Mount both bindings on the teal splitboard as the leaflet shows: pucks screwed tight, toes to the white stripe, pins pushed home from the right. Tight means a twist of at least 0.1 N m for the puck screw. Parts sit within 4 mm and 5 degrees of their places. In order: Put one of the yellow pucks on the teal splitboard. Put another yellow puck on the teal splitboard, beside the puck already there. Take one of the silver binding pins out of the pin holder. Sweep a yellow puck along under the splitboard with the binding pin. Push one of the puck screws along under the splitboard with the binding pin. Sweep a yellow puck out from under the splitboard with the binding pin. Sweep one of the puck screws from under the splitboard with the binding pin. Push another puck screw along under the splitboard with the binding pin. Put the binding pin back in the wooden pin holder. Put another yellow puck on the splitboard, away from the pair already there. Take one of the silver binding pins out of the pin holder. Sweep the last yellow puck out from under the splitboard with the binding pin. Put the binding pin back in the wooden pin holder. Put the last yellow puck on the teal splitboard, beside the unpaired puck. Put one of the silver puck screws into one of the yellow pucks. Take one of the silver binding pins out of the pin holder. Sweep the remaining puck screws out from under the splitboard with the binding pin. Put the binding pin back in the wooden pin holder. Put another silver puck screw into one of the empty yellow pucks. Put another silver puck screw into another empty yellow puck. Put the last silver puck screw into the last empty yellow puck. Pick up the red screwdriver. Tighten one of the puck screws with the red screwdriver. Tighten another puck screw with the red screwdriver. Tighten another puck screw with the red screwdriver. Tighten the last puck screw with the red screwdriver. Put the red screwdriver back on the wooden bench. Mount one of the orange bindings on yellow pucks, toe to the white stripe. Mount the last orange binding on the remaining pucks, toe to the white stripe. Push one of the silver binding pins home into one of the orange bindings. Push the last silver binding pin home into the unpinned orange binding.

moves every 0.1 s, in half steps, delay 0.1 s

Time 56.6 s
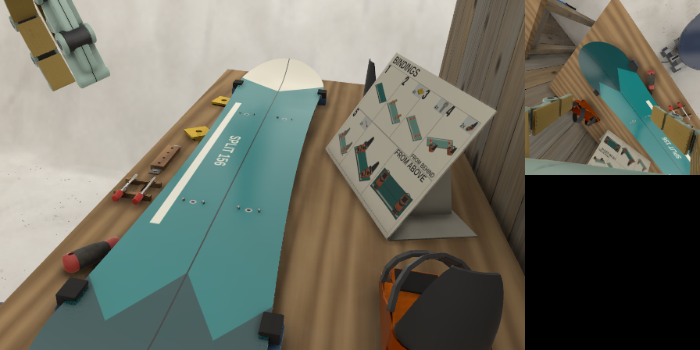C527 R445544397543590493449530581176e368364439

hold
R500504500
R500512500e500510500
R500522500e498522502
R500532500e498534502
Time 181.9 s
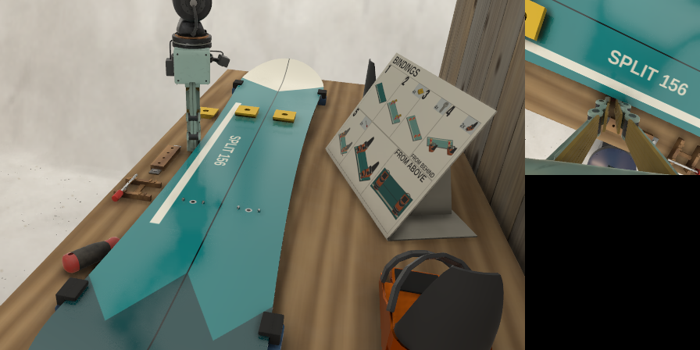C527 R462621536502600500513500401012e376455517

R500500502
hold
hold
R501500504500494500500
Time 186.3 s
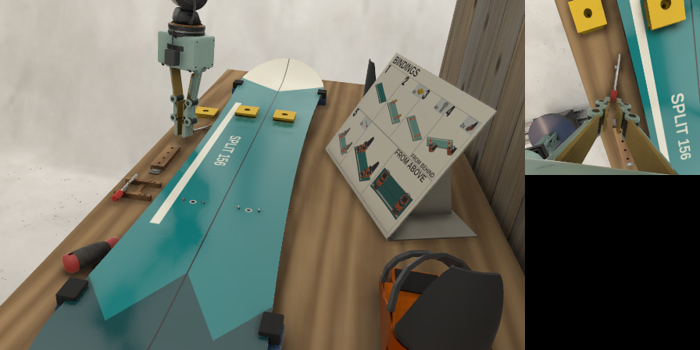C527 R454618552497600494584499446012e373455529

R501470494
R492454487
R482448473
R469456453
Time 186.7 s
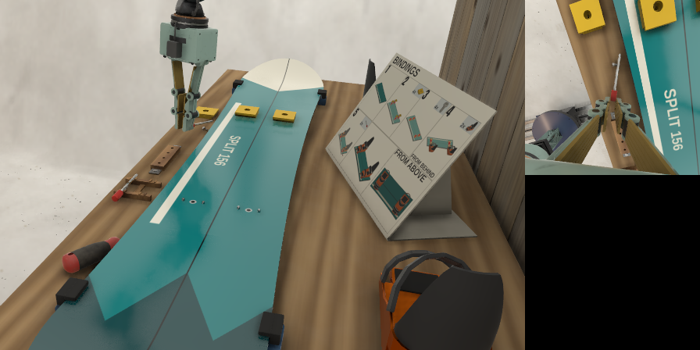C527 R454612550496600493584500446012e371453527

R458470439
R457486435
R464494444
R478500469
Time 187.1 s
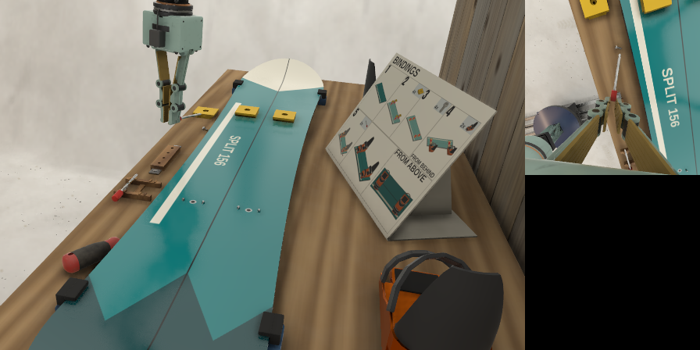C527 R446605538497600494584500446012e363443520

hold
R500502500
hold
R498500498500504500500
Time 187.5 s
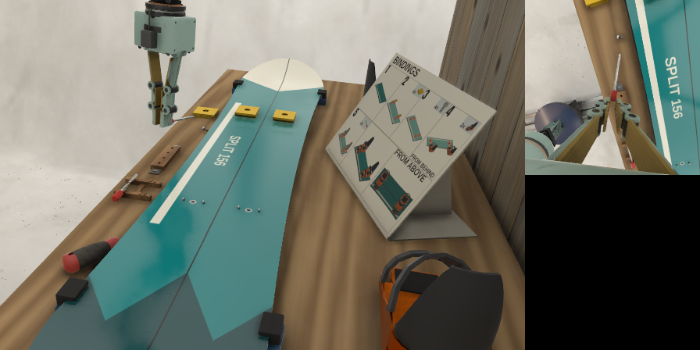C527 R443605534495600493584500445012e362442518

R489500480500520498500
R480500459501538496500
R472500443503552494500
R469500437505560497500
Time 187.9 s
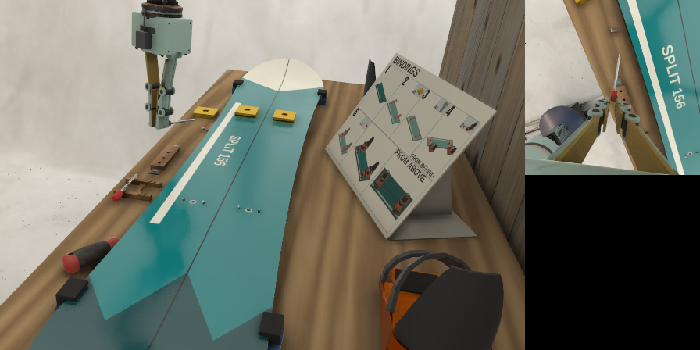C527 R441605530496600494575499434012e361441515

R467500436503560496500
R469500435502560498500
R467500436500560498500
R469506439500558498500
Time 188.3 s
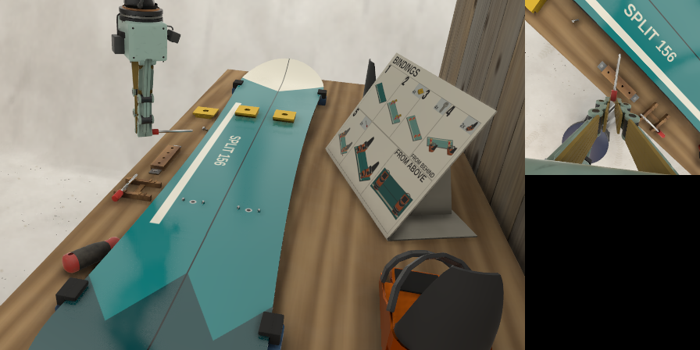C527 R434605516498600499539500408012e356435506

R473518452500548498500
R481538463500534500500
R493552481498518500500
R499552494
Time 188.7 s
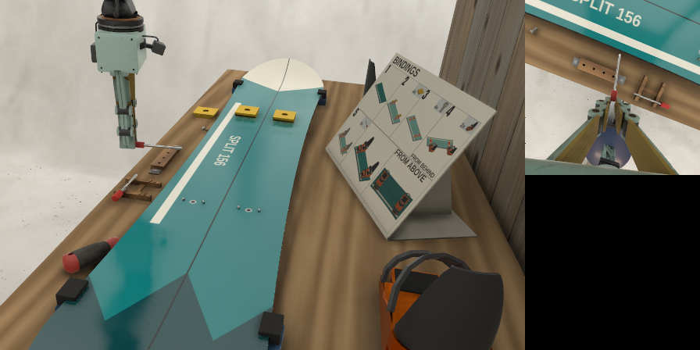C527 R429610505499600501504501400012e354434499

R500536500
R500520500
R500506500
R502502500500500500500
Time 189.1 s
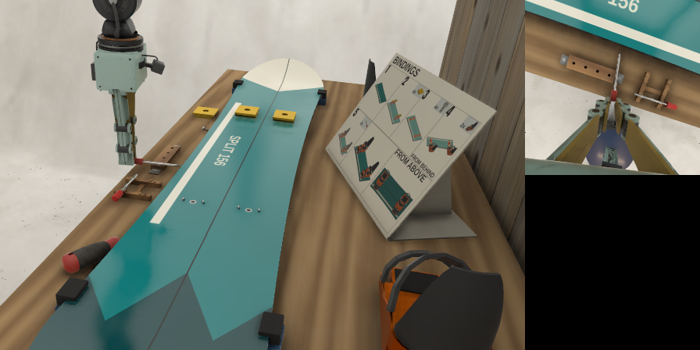C527 R429618504499600500502500400012e360438499

R510500499
R521500497
R527500494
R529500494
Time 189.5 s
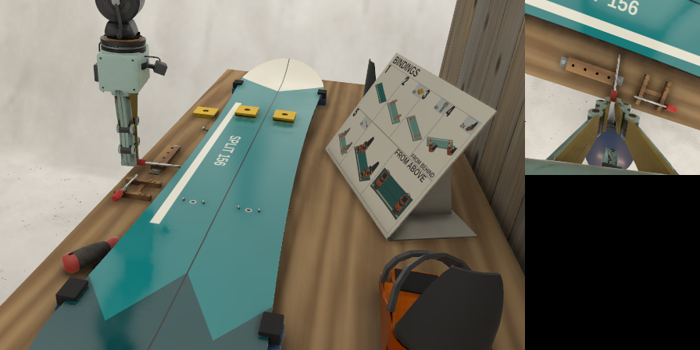C527 R431618504499600500502500400012e361439499

R527500496
R529500496
R527500496
R527500496
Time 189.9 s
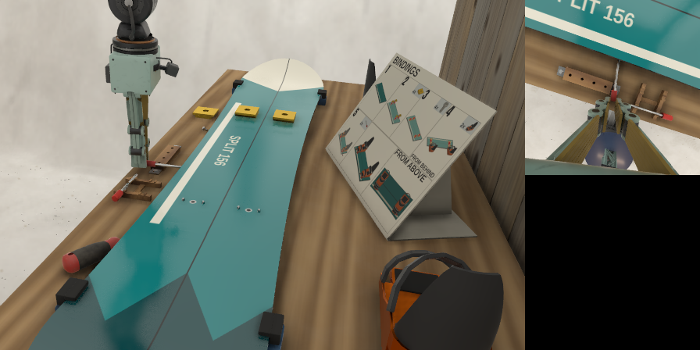C527 R437618503499600500502500400012e364441498

R527500496
R529502496500500500500
R529502496500500502500
R529502494499500504500
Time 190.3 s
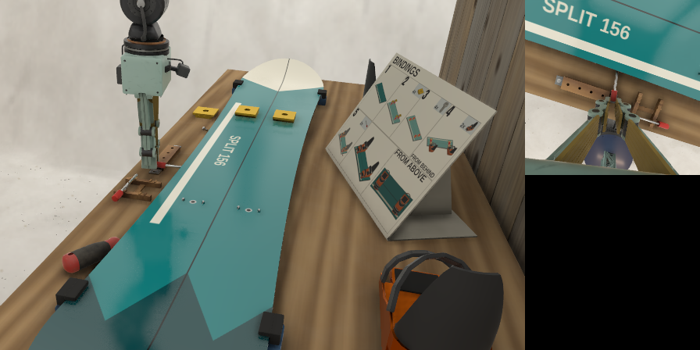C527 R443618502498600500502500400012e367444498

R527504494
R527506494
R527504496
R527500498
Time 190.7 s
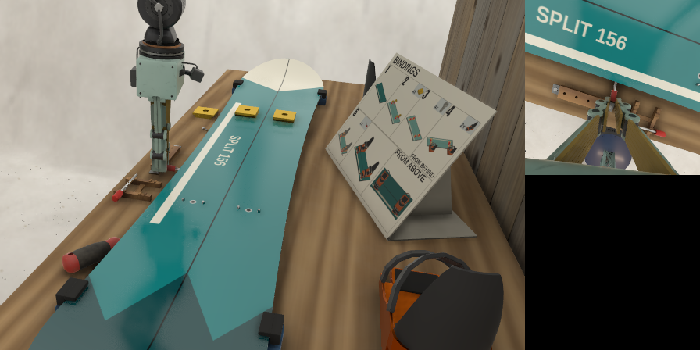C527 R449619501496600500502500400012e372448497

R517502509500500500500
R507502521500500502500
R502500531500500502500
R504500531
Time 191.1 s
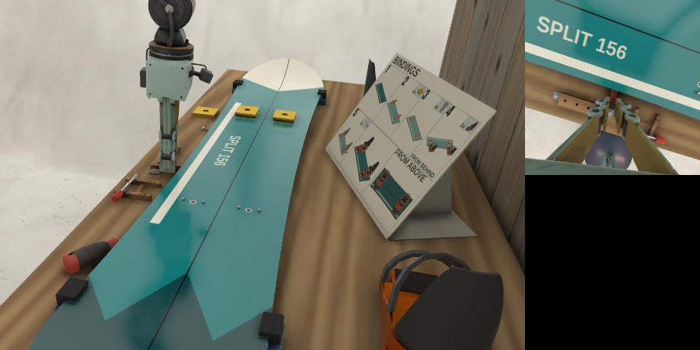C527 R452619503495600500501500400012e374450498

R506500529
R506500529
R506500529502500500500
R504500529
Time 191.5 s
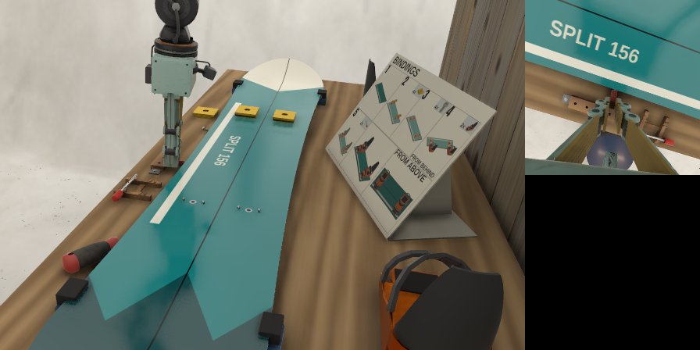C527 R453619509495600499502499400012e375451502

R504500529
R506500529
R506500529
R506500529
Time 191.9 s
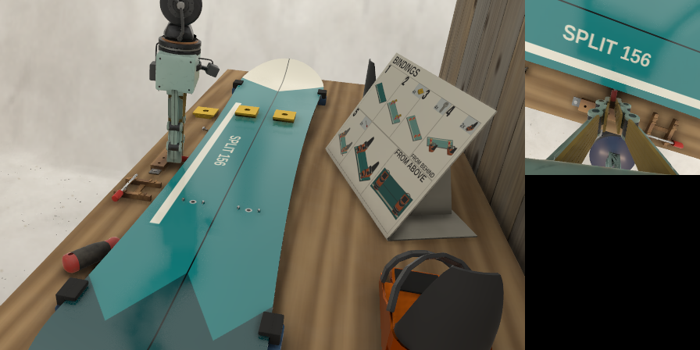C527 R454619515495600500501500400012e375452506

R506500529
R504502529
R504500529
R504500527
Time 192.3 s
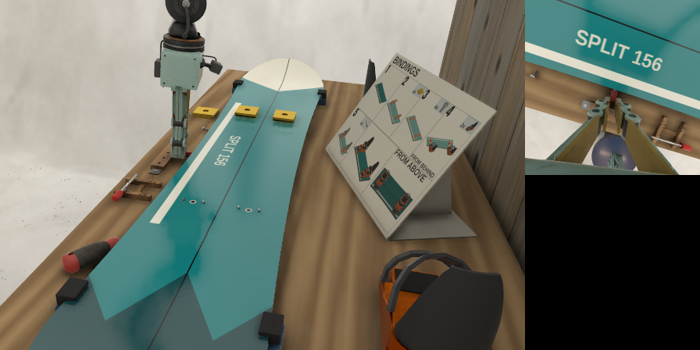C527 R455619522495600500501500400012e376453510

R503500519
hold
hold
R500500498
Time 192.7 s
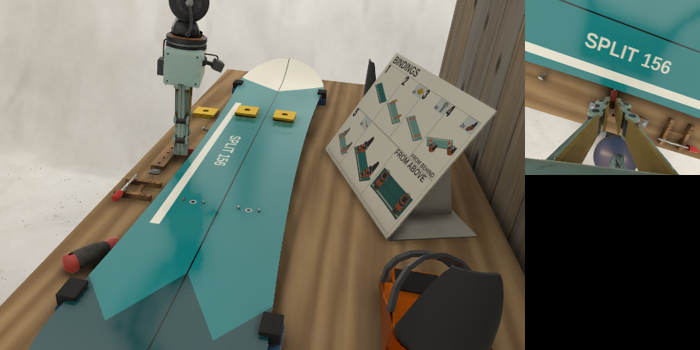C527 R456619526494600500502500400012e376454512

R500500498500498500500
R502500500500490500500
R504500501500480500500
R505500493500470500500
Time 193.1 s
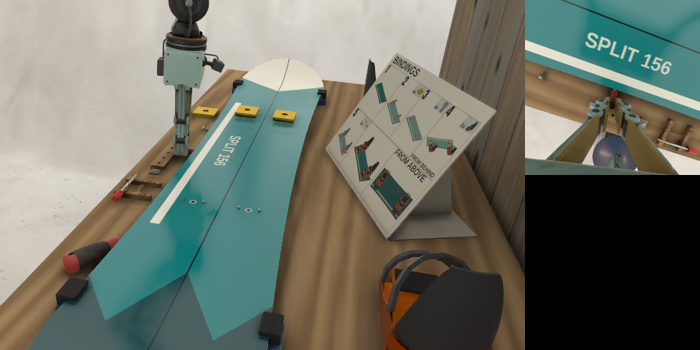C527 R456619526495600500505500400012e376454511

R504500488500466500500
R500500500500476500500
R495500518498490500500
R492500527
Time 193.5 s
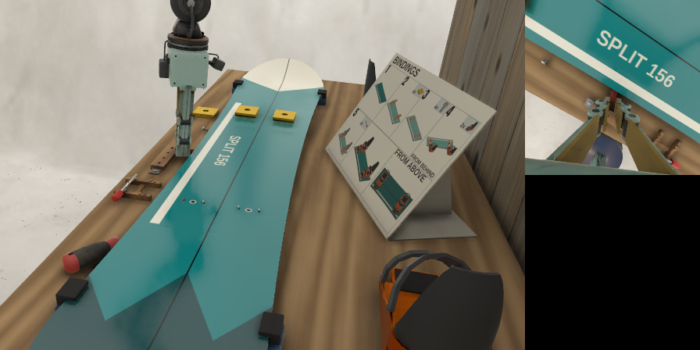C527 R457619524494600499525501403012e376454511

R492500529
R492500529
R494500527502498500500
R495500518502490500500
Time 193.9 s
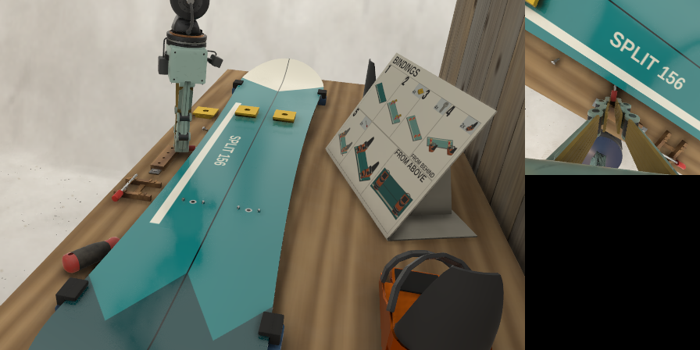C527 R455619530495600498526499403012e375454515

R499500508502482500500
R500500502502478500500
R502500500500478500500
R502500500500476500500
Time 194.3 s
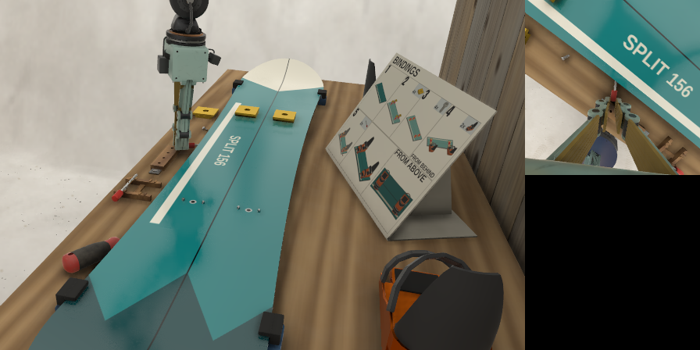C527 R455619533495600498537500407012e375454516

R502500500500474500500
R502500500498474500500
R500498502498476502500
R500500502498476500500
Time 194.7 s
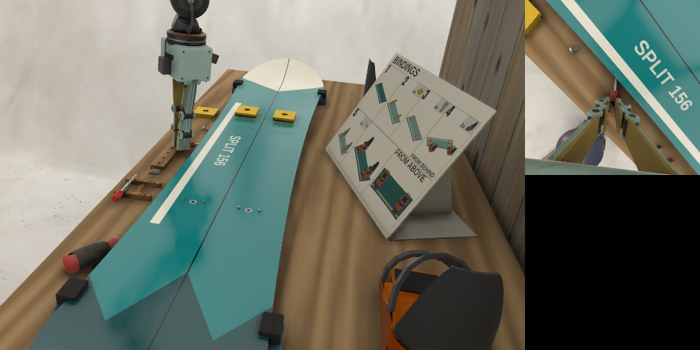C527 R455619533495600497554500416012e375454517

R502500500500474500500
R502500500500474500500
R502498500500476502500
R502496502498476502500
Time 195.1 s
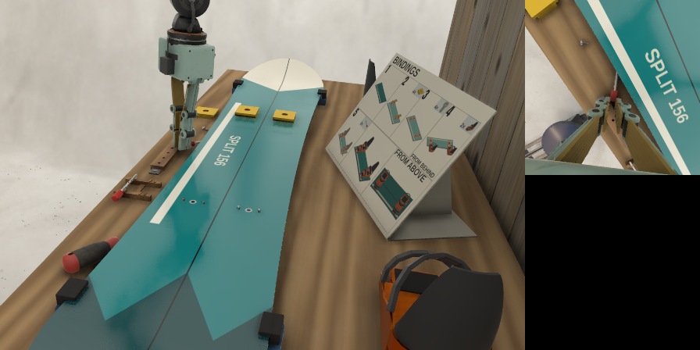C527 R455619533495600495569500427012e375454518

R502496502498476502500
R497498504498478502500
R495498505498482502500
R487494506495490503500
